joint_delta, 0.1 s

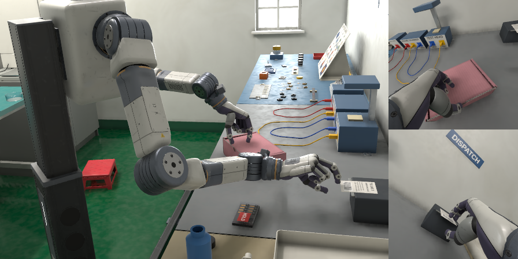R joints -12 36 -12 95 -63 -59 106, 490 -514 80, 53 -55 -65, 45 -46 76, 30, tips 15 24 125, 24 69 125, 6 70 126, -10 40 66, -21 39 60. L joints 47 14 -78 93 27 -61 73, 485 -122 89, -17 -33 -93, -96 25 9, 28, tips 15 -17 125, 15 -77 126, 6 -43 74, -10 -40 66, -22 -39 60. Torso joints 800. Base. Camera -353 -1232 657, 48 81 -35, 85 -53 -6

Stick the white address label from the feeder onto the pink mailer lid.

R499500500501500500500501t500500500i500499500m500500500r500500500l500499499 L520564515495587619405500t500500500i500500500m500500500r500500500l500500500 B500500500
